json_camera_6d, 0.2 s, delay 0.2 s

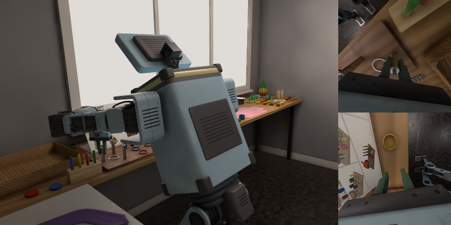R 48 121 1673, 4 98 21, 77 11 -63, 33. L -367 219 1390, 4 97 22, -99 1 14, 19. Base. Camera 584, -4 -97 -22
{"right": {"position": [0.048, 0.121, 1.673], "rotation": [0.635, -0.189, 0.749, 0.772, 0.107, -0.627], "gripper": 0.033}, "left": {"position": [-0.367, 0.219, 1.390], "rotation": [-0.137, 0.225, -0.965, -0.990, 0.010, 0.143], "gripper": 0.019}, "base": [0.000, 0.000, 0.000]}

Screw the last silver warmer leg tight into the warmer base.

{"right": {"position": [0.048, 0.121, 1.673], "rotation": [0.635, -0.189, 0.749, 0.772, 0.107, -0.627], "gripper": 0.033}, "left": {"position": [-0.367, 0.218, 1.390], "rotation": [-0.141, 0.226, -0.964, -0.989, 0.009, 0.147], "gripper": 0.034}, "base": [0.000, 0.000, 0.000]}
